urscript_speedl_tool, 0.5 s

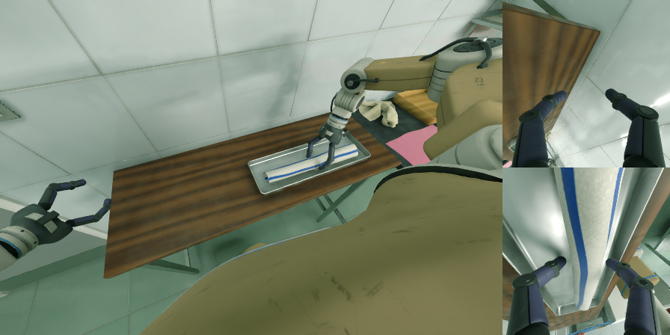R 249 522 392, -24 91 -34, 35 -24 -91, 62, tips 0 -40 146, 0 39 147. L -430 416 200, 6 51 86, -64 -64 42, 60, tips 0 38 146, 0 -38 147. Base. Camera 552, 0 82 57, 100 0 0

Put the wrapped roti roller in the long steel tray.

speedl(in_tool([-0.045, 0.000, -0.073, 0.05, 0.01, -0.01]), a=5) # right
rq_move(105) # right
set_thumb([0.000, -0.012, 0.000]) # right
set_index([0.000, 0.011, 0.000]) # right
speedl(in_tool([0.000, 0.000, 0.000, 0.00, 0.00, 0.00]), a=5) # left
rq_move(133) # left
set_thumb([0.000, 0.000, 0.000]) # left
set_index([0.000, 0.000, 0.000]) # left
set_base([0.000, 0.000, 0.000])
